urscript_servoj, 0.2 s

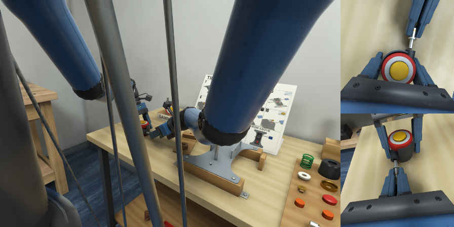R joints -28 21 57 54 -50 104, 527 184 32, 17 80 -58, 98 -20 0, 9. L joints 15 29 56 24 -97 65, 563 254 27, -9 -44 -89, -98 18 1, 66. Torso joints 728. Base. Camera -140 -174 407, 87 36 -34, 39 -92 2
servoj([-0.4945, 0.3624, 0.9889, 0.9508, -0.8763, 1.8117]) # right
rq_move(230) # right
servoj([0.2653, 0.5047, 0.9767, 0.4168, -1.6894, 1.1355]) # left
rq_move(75) # left
set_torso([0.728])
set_base([0.000, 0.000, 0.0000])

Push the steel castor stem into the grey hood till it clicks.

servoj([-0.5070, 0.3822, 0.9605, 0.9535, -0.8638, 1.8116]) # right
rq_move(255) # right
servoj([0.2658, 0.5046, 0.9724, 0.4175, -1.6842, 1.1320]) # left
rq_move(102) # left
